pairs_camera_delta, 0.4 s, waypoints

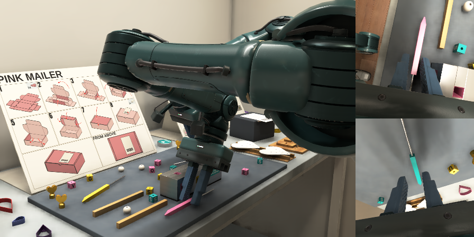R 58 65 1090, 32 83 46, -62 -18 77, 25. L 27 166 819, -32 93 -18, -77 -15 62, 19. Base. Camera 370, 1 -98 -22

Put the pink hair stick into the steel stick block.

L: position x=+0 y=+0 z=+0 rotation rx=+0.3 ry=+0.1 rz=+0.1 grip=-14 | base forward=+0 left=+0 turn_left=+0.0
